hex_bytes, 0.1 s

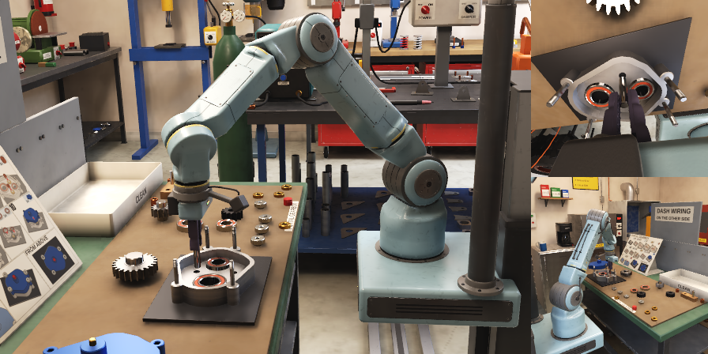R -145 468 1107, -1 100 0, 12 1 99, 11. Base. Camera 563, -1 30 95, 100 3 0

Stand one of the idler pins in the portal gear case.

80C804816800800800FEE800800800
